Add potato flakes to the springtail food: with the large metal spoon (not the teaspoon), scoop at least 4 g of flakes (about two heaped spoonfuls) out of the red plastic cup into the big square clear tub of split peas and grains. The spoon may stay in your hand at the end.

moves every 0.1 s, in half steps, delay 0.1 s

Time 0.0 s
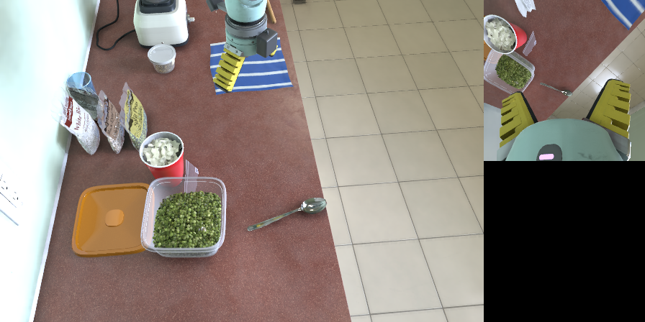C556 R499630392500600501565500576087e537584406

hold
R499496494498498500500e500496490
R501490484496494497494e503486472
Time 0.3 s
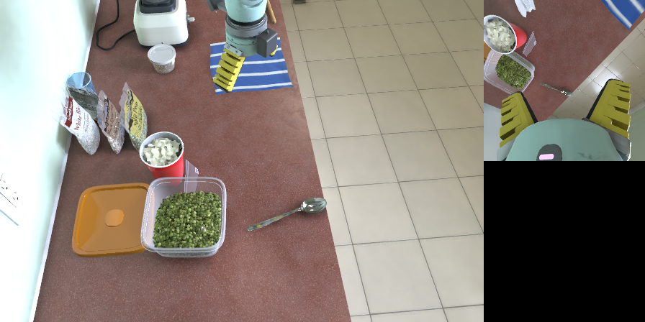C556 R499630391500600501565500576087e537584406

R501484472497488493500e499476457
R503476462495482491489e492468452
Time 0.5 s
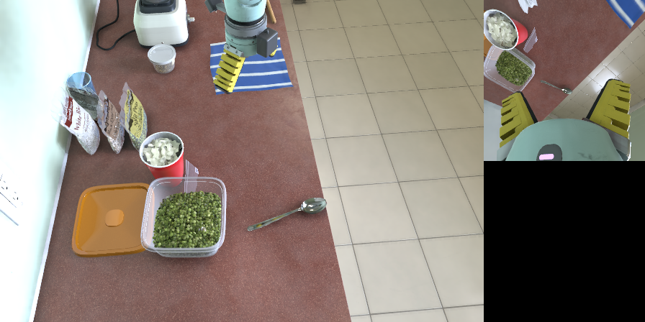C556 R499629389501600499563500578087e537583404

R504470452492478488500e488460449
R504464442490474486491e481448448
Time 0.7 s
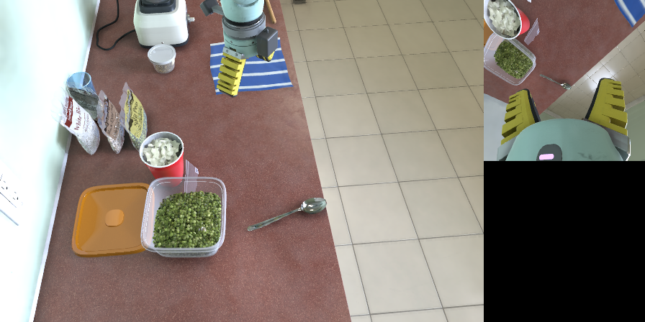C556 R500626385505600497557500582077e537579398

R501460433490470486500e471444454
R502456431493470485490e466442464
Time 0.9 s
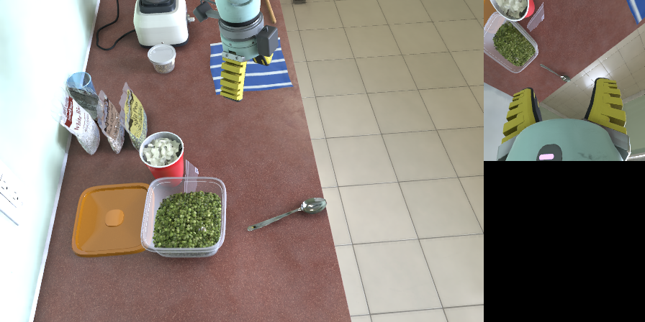C556 R500622378511599494548500588071e535574393

R503456434493470485500e458442474
R507456434493470483500
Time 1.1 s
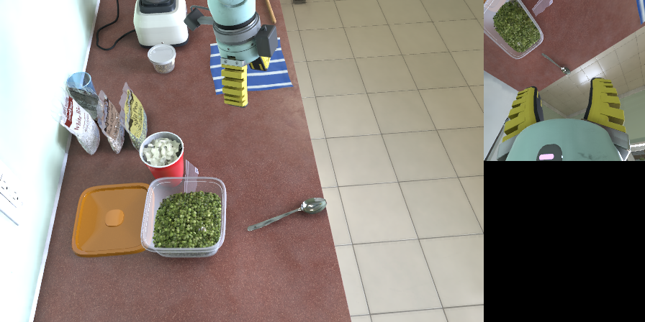C556 R500618370517598494538500593065e531568388

R511454439493470483493
R519456448495470483500
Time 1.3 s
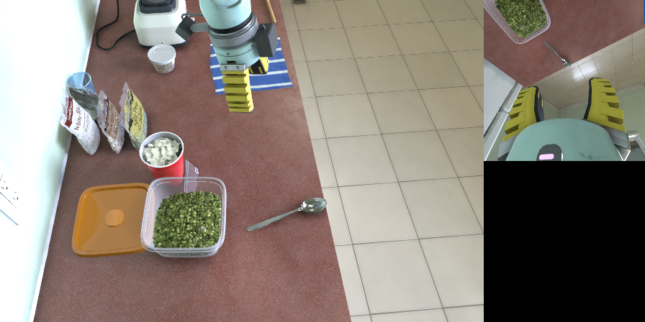C556 R501613363524597494526499597063e526562387

R529458458495468481491
R536458466497468479500
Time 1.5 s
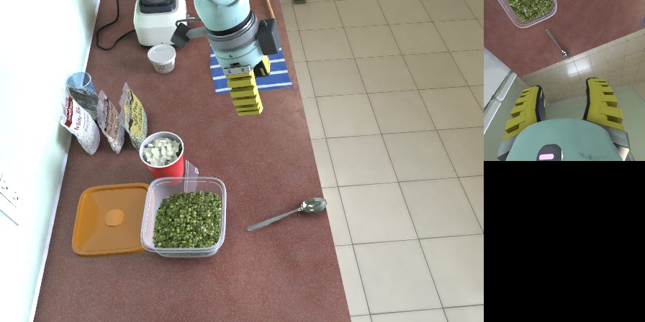C556 R503608358530595496514500599057e520557387

R539458472499470480491e457458493
R543458475499470480500e464456486
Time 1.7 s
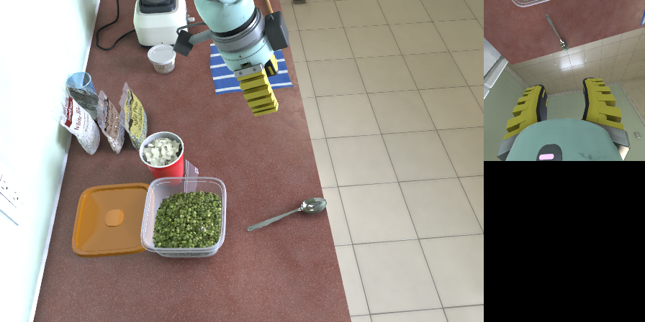C556 R507604355537593500502499600052e515553386

R544458479499470480491e470456476
R544458479501470480500e479452468
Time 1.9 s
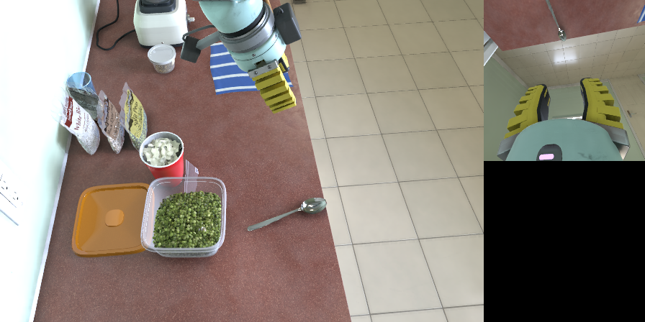C556 R512599352544590504491500600046e511548385

R540464482503474482493e486452465
R533468483504478487500e495460461
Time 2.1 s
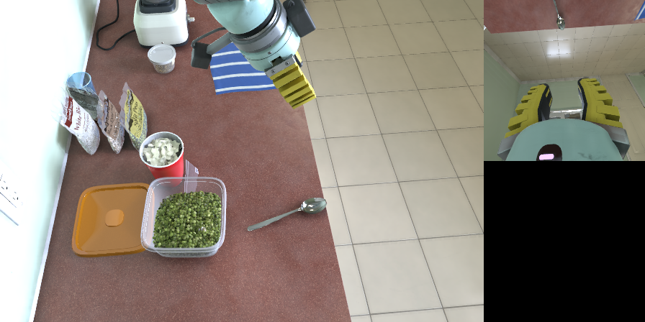C556 R518594350550586512478500598038e508540379

R527474486504482490496e504468466
R520482491501486492500e502480474
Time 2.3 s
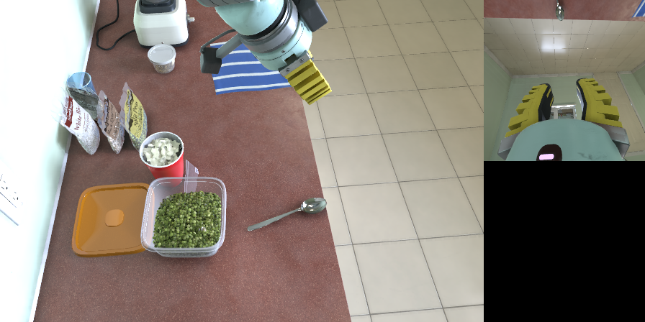C556 R520592348552584515473500596036e508538377

R511488494501492494500e505488485
hold
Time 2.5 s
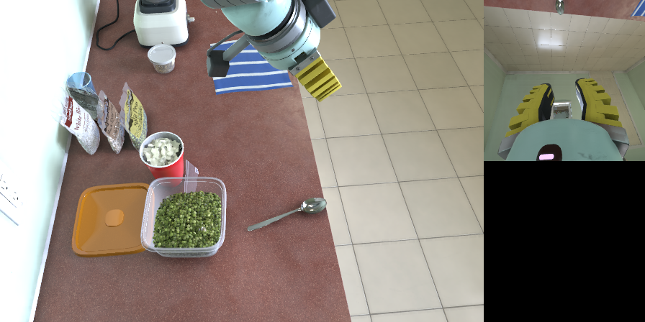C556 R522590348554582518468500595035e508536374

hold
hold
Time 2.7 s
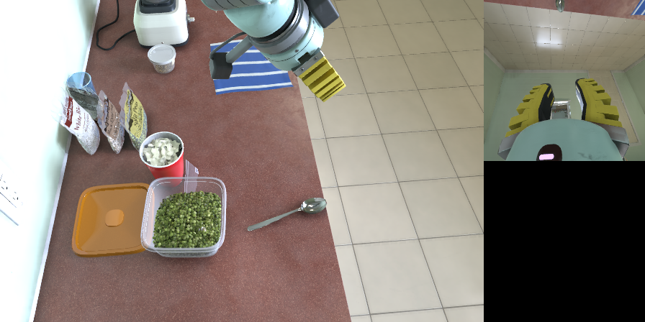C556 R522590347554582518468500595035e508535373

hold
R500504500
R500510500e500510500
R500518500e500518500
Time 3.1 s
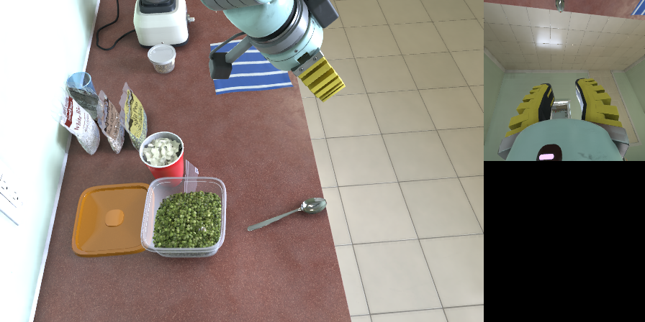C556 R522590347554582518468500595035e508536373

R500526500e500526500
R500532500e500530500
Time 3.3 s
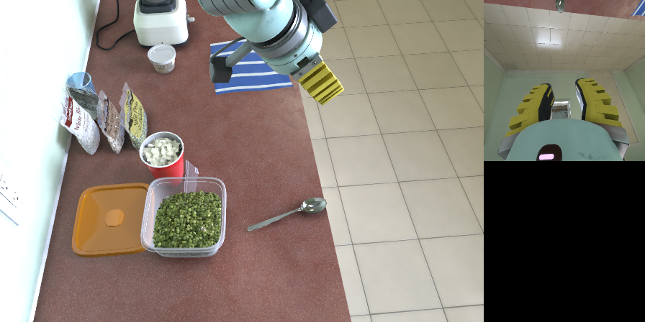C556 R522592347554582518468500595035e508538373

R500538500e500538500
R500544500e500544500
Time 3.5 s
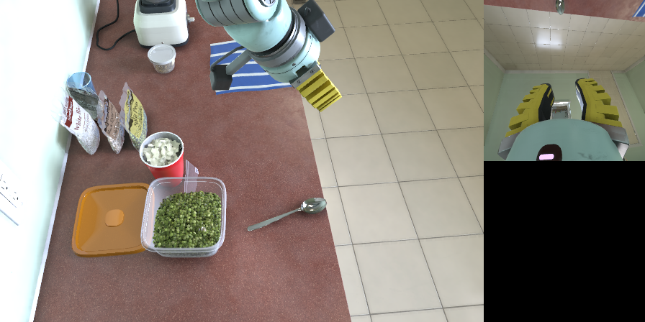C556 R522595347554582518468500595035e508541373

R500550500e500546498
R500544500e500540498
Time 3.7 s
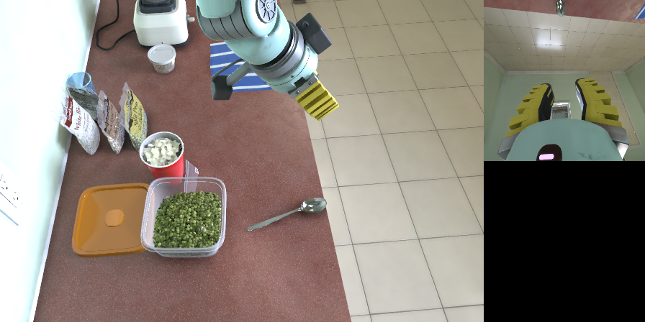C556 R522600347554582518468500595035e508546373

R500538500e500536500
R500540500e500540500
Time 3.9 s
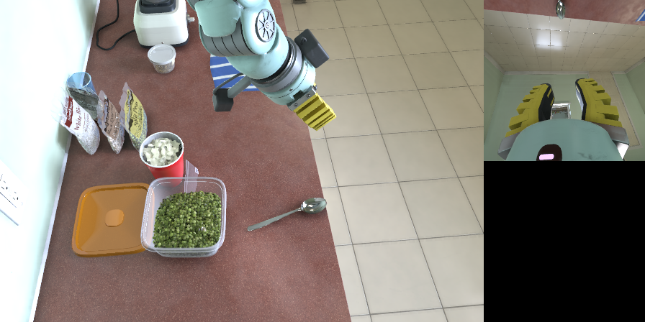C556 R522606347554582518468500595035e508552373

R500536500e500538500
R500532500e500532500
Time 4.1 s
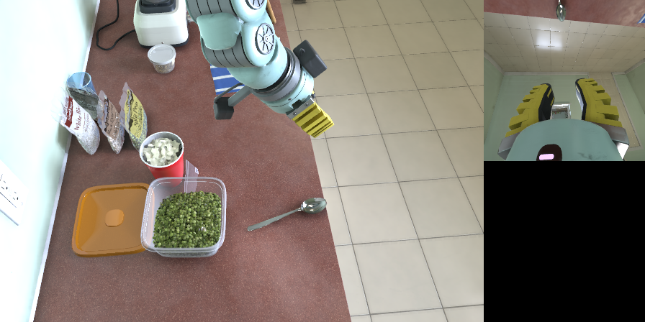C556 R522611347554582518468500595035e509557373

R500534500e500532500
R500534500e500532500
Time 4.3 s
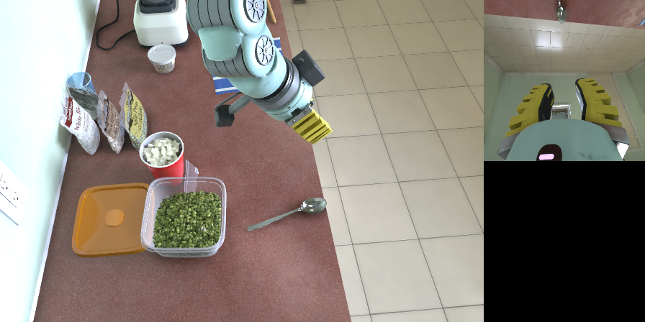C556 R522613347554582518468500595035e509558373

R500534500e500534500
R500534500e500536500
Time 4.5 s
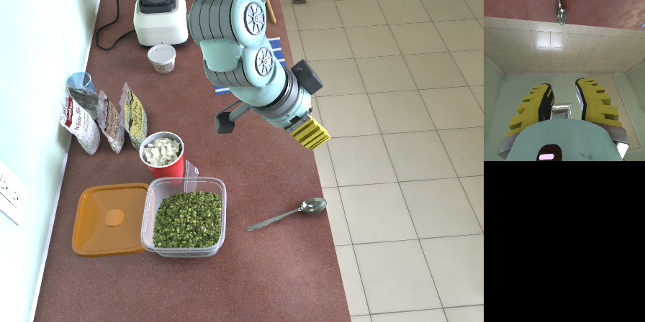C556 R522617347554582518468500595035e509562373

R500534500e500534500
R500534500e498534500
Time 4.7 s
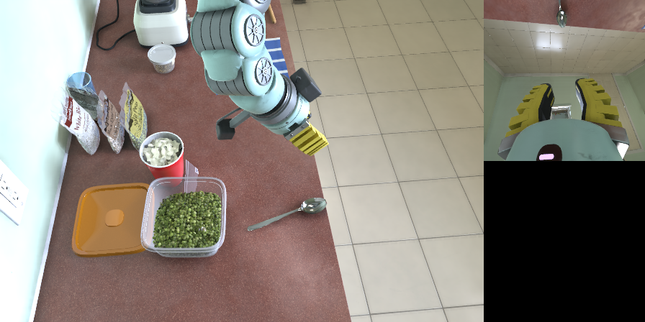C556 R522621347554582518468500595035e509566373

R500536500e498536500
R500538500e500540500
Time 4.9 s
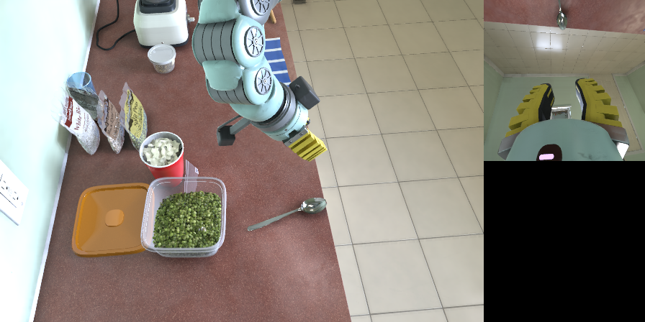C556 R522624347554582518468500595035e509569373

R500536500e500536500
R500536500e500534500
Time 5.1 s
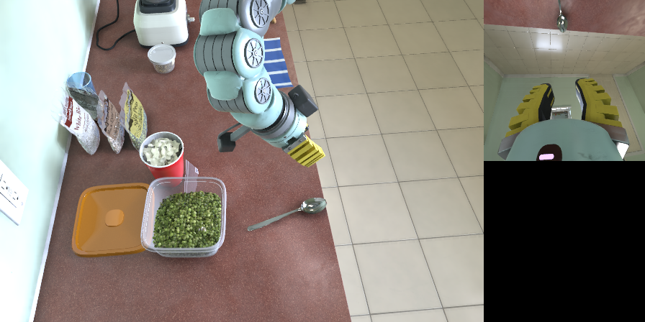C556 R522629347554582518468500595035e509576373

R500538500e500538500
R500540500e500540500
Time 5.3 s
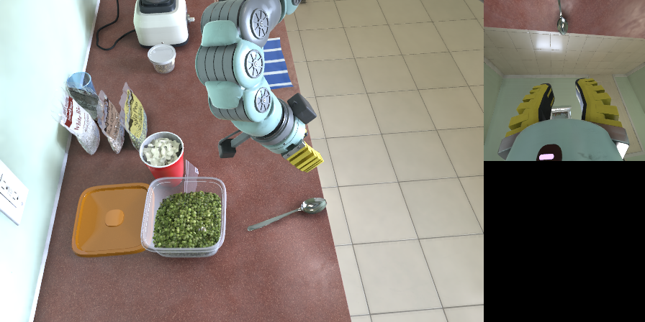C556 R522632347554582518468500595035e508577373

R500540500e500538500
R500538500e500540500
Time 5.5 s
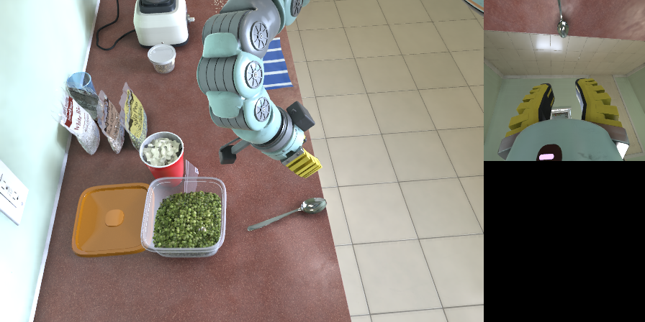C556 R522637347554582518468500595035e508582373

R500536500e500540500
R500534500e500534500
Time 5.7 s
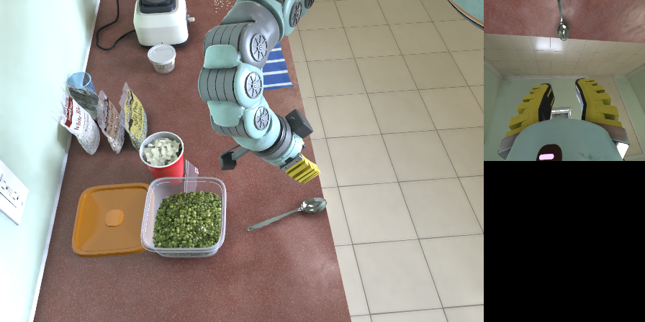C556 R522641347554582518468500595035e508586373

R500536500e500532500
R500536500e500536500
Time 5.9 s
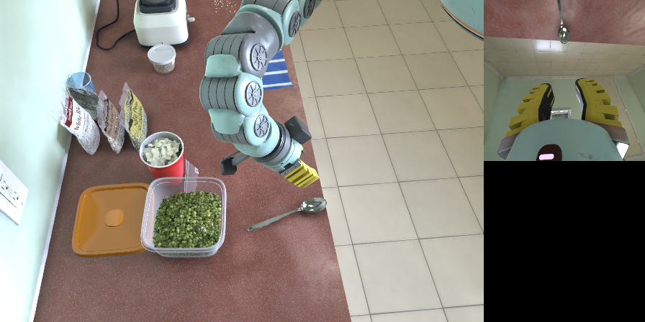C556 R522645347554582518468500595035e509590373

R500536500e500536500
R500536500e500538500
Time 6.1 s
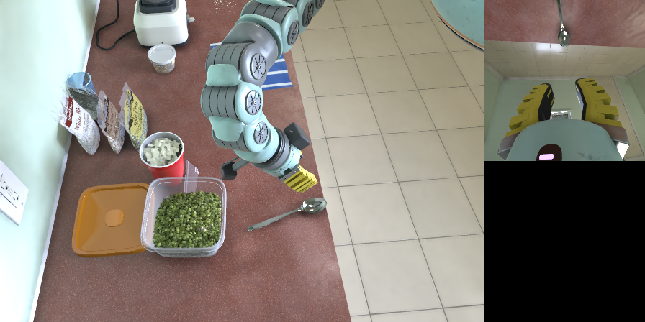C556 R522649347554582518468500595035e508594373

R500536500e500536500
R500534500e500534500
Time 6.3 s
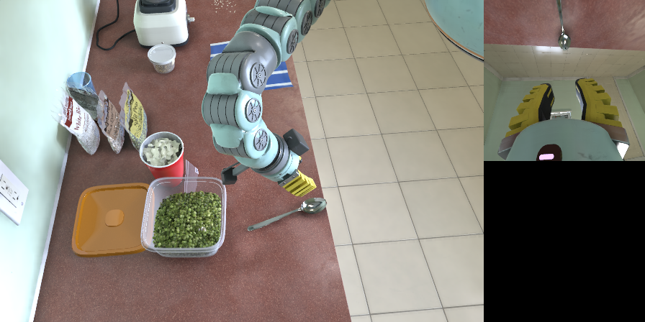C556 R522653347554582518468500595035e509598373

R500532500e500532500
R500532500e500532500
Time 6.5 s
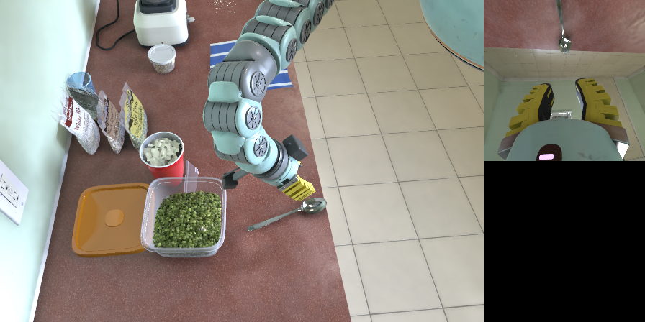C556 R522657347554582518468500595035e509603373

R500534500e500534500
R500536500e500534500
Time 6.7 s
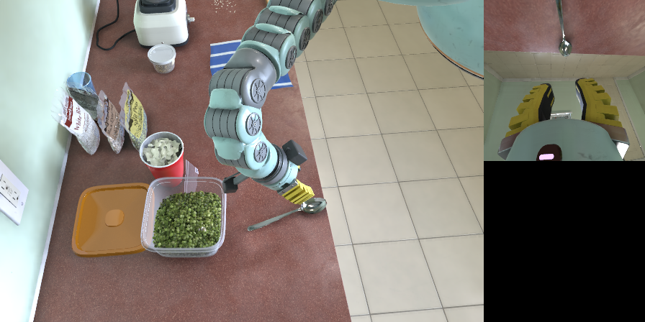C556 R522660347554582518468500595035e509605373

R500534500e500534500
R500534500e500534500
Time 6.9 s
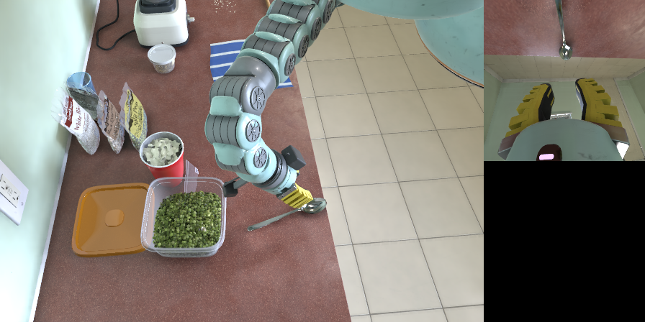C556 R522664347554582518468500595035e508609373

R500534500e500534500
R500534500e500534500
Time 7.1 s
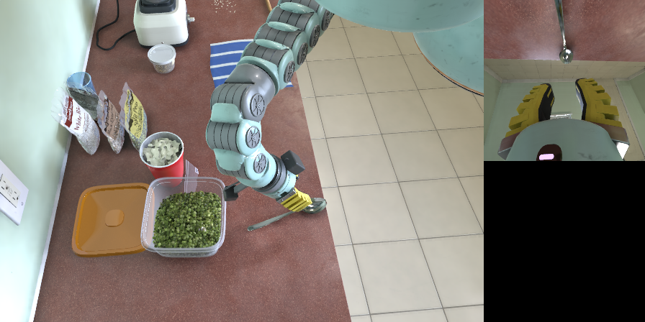C556 R522667347554582518468500595035e508612373

R500534500e500534500
R500532500e500532500
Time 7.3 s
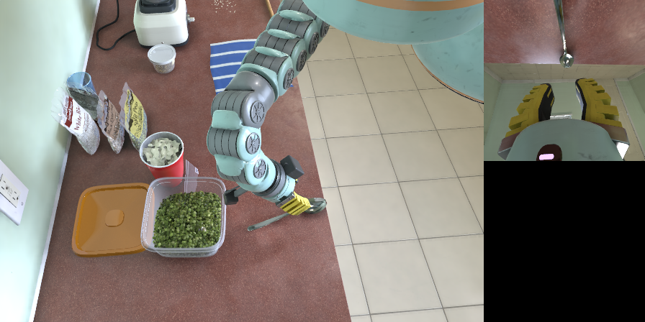C556 R522671347554582518468500595035e508616373

R500526500e500530502
R500518500e498526502
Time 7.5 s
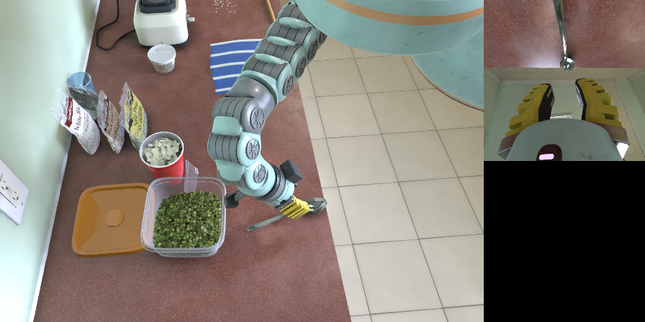C556 R522675347554582518468500595035e508620373

R500510500
R500504500
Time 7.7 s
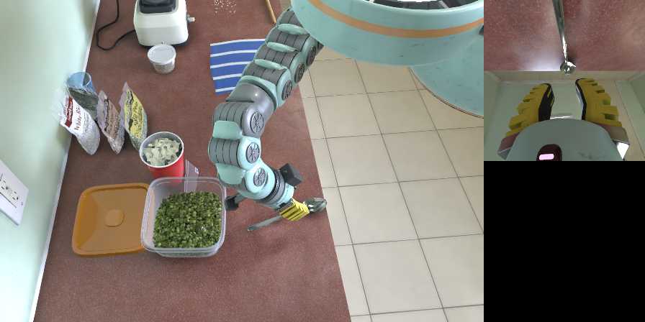C556 R522677347554582518468500595035e508623373

hold
hold
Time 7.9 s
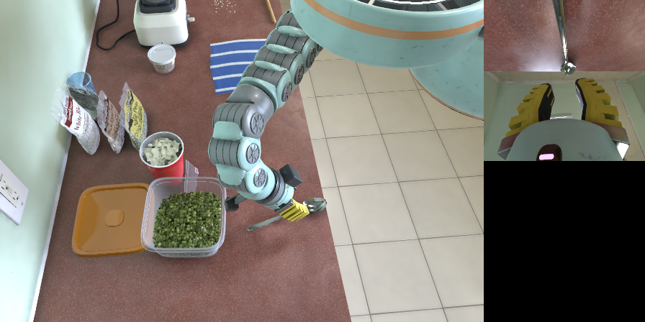C556 R522677347554582518468500595035e508623373

hold
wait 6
R500512502500498500497
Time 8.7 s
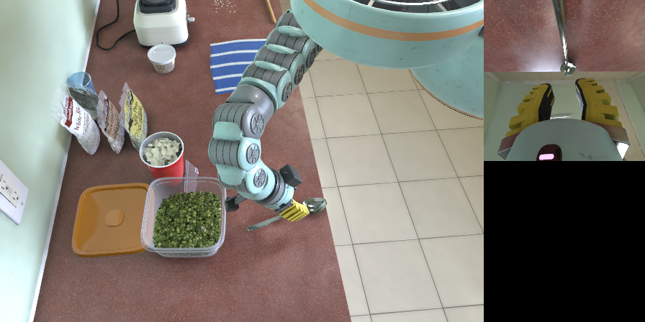C556 R522677347554582518468500595035e508623373

R499526504e501500496
R499542506e498496489
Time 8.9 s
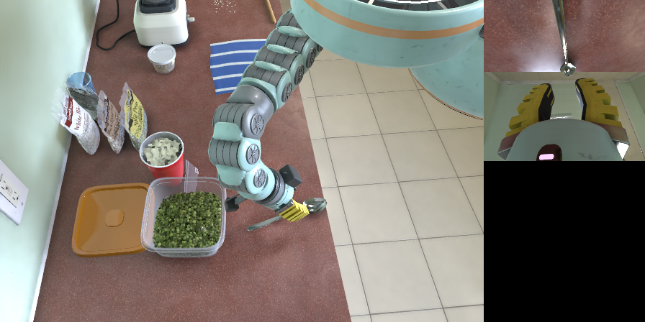C556 R522678347554582519467500594035e508624373

R497550508502502502500e498502486
R497556508500502502489e501510484
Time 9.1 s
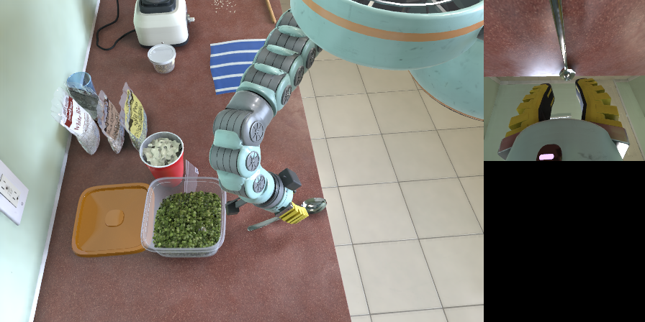C556 R522683348555581519467500594035e508624372

R499556508500500502488e506526491
R499544506e506532499
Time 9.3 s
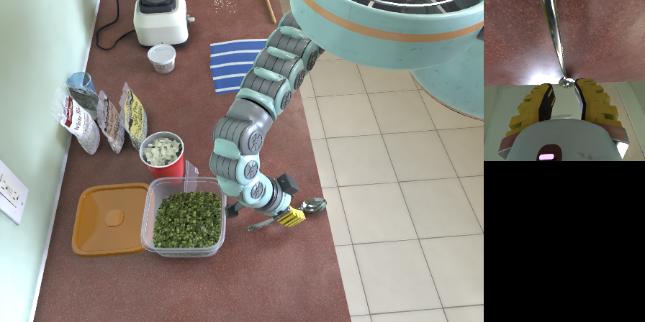C556 R522689349555582519468500595030e508625370

R497530504
R498514500
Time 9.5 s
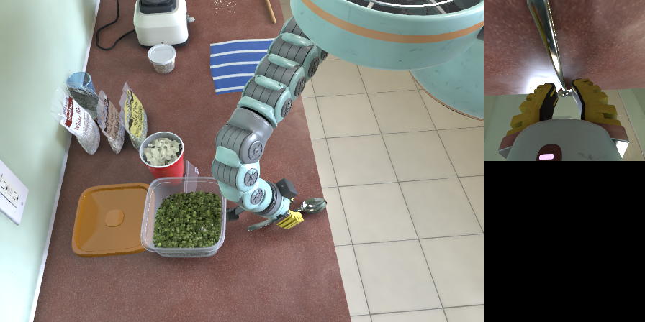C556 R522694350554582519468499595024e509629370

hold
hold
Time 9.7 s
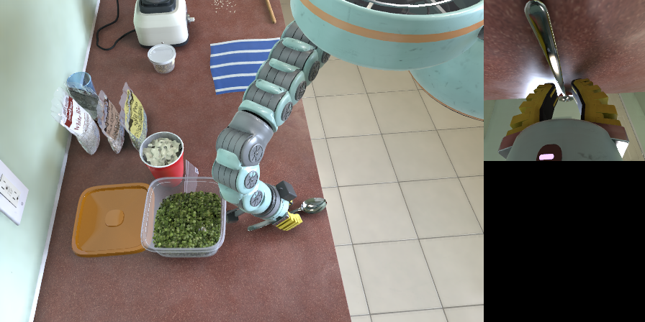C556 R521695350554582519467500595024e509631370

R500500502
hold
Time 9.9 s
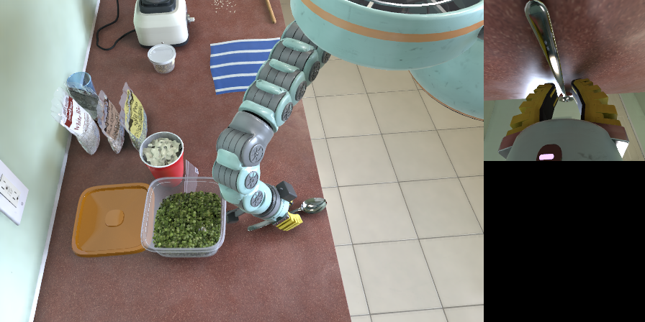C556 R521695350554582519467500595024e509631370

hold
hold
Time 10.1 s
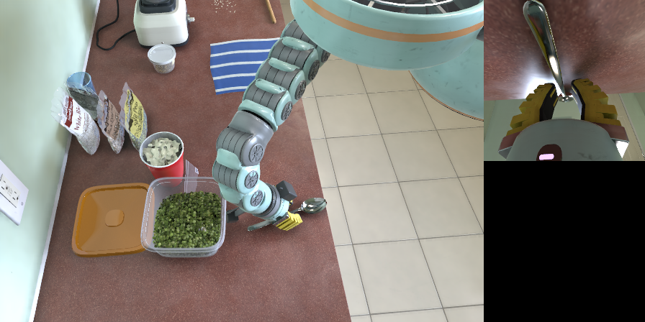C556 R521695350554582519468500595024e509631371

R502506498
R502510498500502500500e503506496
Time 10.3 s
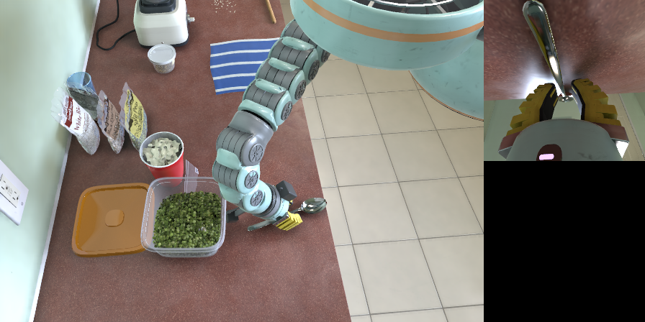C556 R521695350554582519468500595024e509631371

R504512501e501504496
R500500500500500500500e500502502
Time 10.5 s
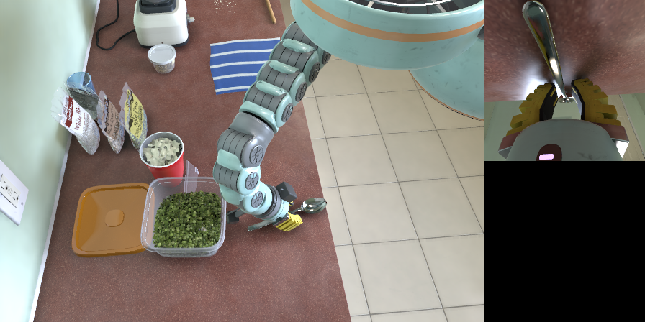C556 R522696350554582519468500595024e510632370

hold
hold
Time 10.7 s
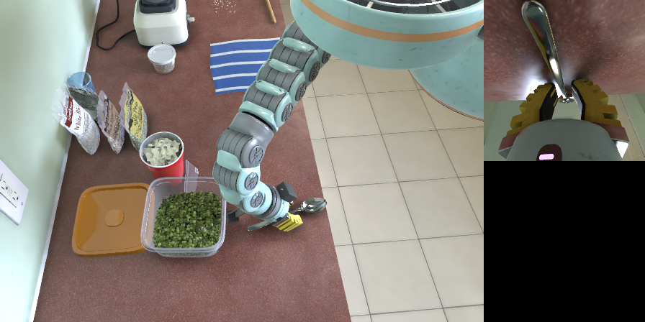C556 R522696350554582519468500595024e509632370

hold
hold
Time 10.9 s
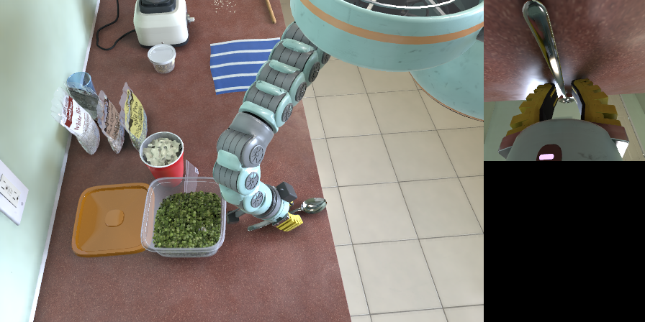C556 R522696350554582519468500595024e509632370

hold
R502500500500502500490
R502500500500502500490
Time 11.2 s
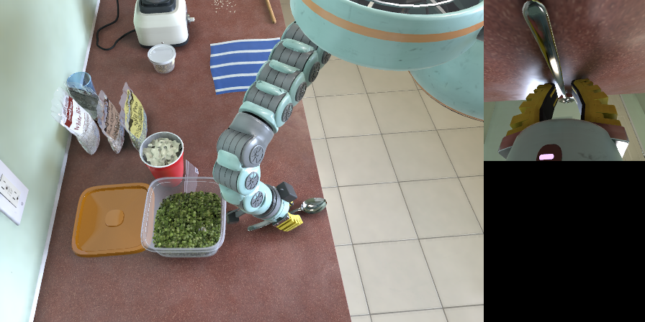C556 R522696350554582519468500595024e509632370

R500500500500500500476
hold
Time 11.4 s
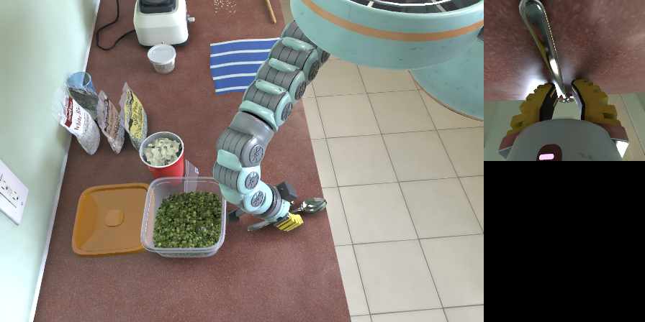C556 R522696350554582518469500595024e509631371

hold
hold
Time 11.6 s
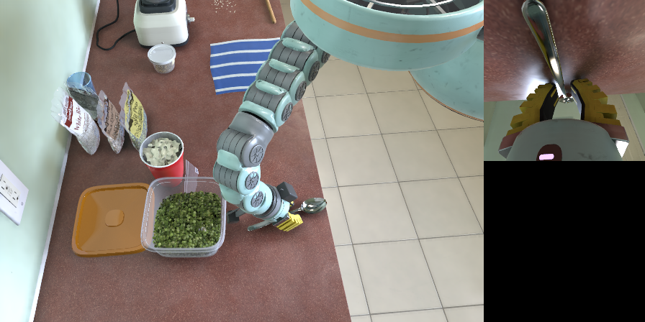C556 R522696350554582518468500595019e509632371

hold
hold
